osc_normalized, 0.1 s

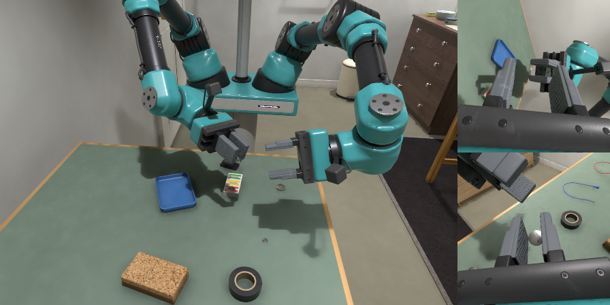R 770 25 183, 68 70 -21, 73 -67 14, 19. L 813 99 195, 6 -98 -20, -42 -21 88, 44. Camera 1310 47 537, -83 -6 -55, -9 100 2

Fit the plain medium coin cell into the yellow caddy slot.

[0.000, 0.000, 0.000, 0.000, 0.000, 0.000, 0.65, -0.003, -0.061, -0.014, -0.008, 0.033, 0.019, 0.06]
